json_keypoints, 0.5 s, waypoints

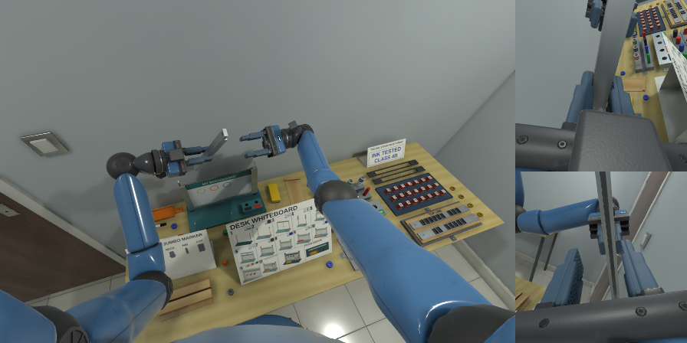R 595 33 506, -44 88 18, 79 28 55, 45. L 570 157 499, 45 -85 -27, -82 -28 -50, 20. Base. Head 0 52. Camera 106 0 998, 62 0 -78, 0 -100 0
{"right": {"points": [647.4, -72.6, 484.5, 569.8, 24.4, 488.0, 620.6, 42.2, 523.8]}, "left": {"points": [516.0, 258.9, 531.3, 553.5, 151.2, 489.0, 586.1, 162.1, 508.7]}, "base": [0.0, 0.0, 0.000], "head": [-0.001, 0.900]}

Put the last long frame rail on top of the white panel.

{"right": {"points": [646.5, -75.6, 469.9, 573.0, 24.5, 475.7, 625.8, 40.5, 509.3]}, "left": {"points": [630.9, 220.2, 513.7, 652.3, 130.5, 435.6, 680.5, 140.2, 437.9]}, "head": [0.000, 0.902]}
